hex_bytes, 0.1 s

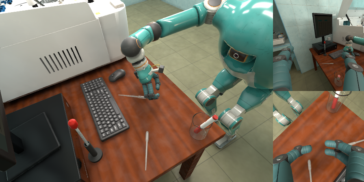R 39 506 453, 39 91 -17, -31 -5 -95, 30, tips 0 -24 129, 12 23 130, -12 22 131. L 346 207 187, -100 7 -5, -4 16 99, 126, tips 0 75 145, 12 -74 147, -12 -74 147. Camera 611, -8 73 68, 99 10 0

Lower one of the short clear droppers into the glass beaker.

72879B80D81D7257E4C2C800800800800800800800800800800800800800800800000800800800800800800800800800
